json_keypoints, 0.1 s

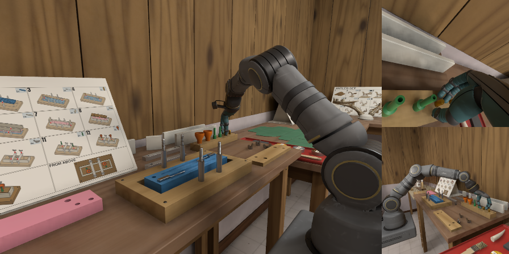R 551 -311 42, 0 0 -100, 71 -70 -1, 19, tips 12 24 105, 21 55 105, 6 55 105. Base. Camera 31 473 238, 67 -72 -18, -74 -68 -1
{"arm": {"points": [551.2, -311.5, 162.1, 536.9, -297.5, 42.2, 564.4, -324.7, 42.0], "thumb": [12.4, 23.6, 104.6], "index": [20.6, 54.8, 105.4], "middle": [5.5, 54.9, 105.4]}, "base": [0.0, 0.0, 0.000]}

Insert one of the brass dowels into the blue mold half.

{"arm": {"points": [551.2, -311.3, 162.4, 540.8, -301.2, 42.5, 560.6, -320.7, 42.3], "thumb": [12.4, 29.6, 104.6], "index": [19.5, 49.8, 105.4], "middle": [5.5, 49.9, 105.4]}, "base": [0.0, -0.1, 0.000]}
